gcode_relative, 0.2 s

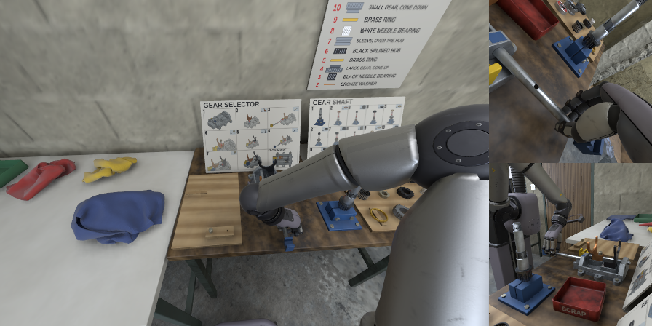R 365 -146 42, 2 -1 -100, -2 -100 1, 8, tips 12 30 105, 18 50 104, 3 50 104, -11 57 102. Base. Camera 135 -8 519, 75 -6 -66, -7 -100 0

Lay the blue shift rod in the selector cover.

G91 G1 X23.0 Y-0.1 Z0.5 A0.0 B0.0 C0.0 S0.0
